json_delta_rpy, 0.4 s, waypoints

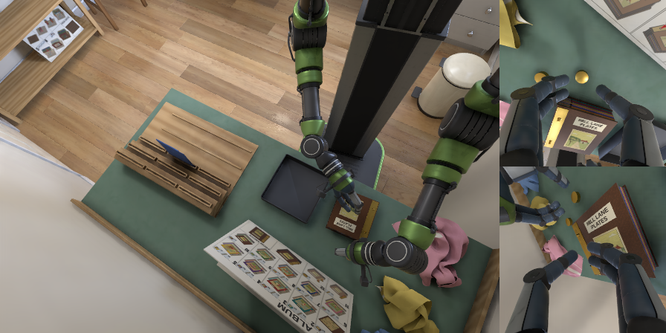R 420 47 105, 40 59 -70, -39 -59 -71, 14, tips 0 -16 146, 12 15 147, -12 15 147. L 557 91 56, 0 0 -100, 21 -98 0, 39, tips 0 28 145, 12 -28 146, -12 -28 146. Base. Camera 677 -95 1011, -29 -23 -93, -36 92 -12

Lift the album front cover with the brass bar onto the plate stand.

{"right": {"position": {"x": 9.1, "y": 12.1, "z": 5.2}, "rotation": {"roll": -13.3, "pitch": -13.9, "yaw": 20.9}, "thumb": {"thumb_x": 0.0, "thumb_y": 0.1, "thumb_z": 0.0}, "index": {"index_x": 0.0, "index_y": 0.3, "index_z": 0.3}, "middle": {"middle_x": 0.0, "middle_y": -0.4, "middle_z": -0.1}}, "left": {"position": {"x": -0.2, "y": 16.9, "z": 7.8}, "rotation": {"roll": 1.4, "pitch": 1.3, "yaw": -0.9}, "index": {"index_x": 0.0, "index_y": -1.0, "index_z": -0.1}, "middle": {"middle_x": 0.0, "middle_y": -0.2, "middle_z": 0.0}}, "base": {"forward": -0.1, "left": -0.1, "turn_left": 0.0}}
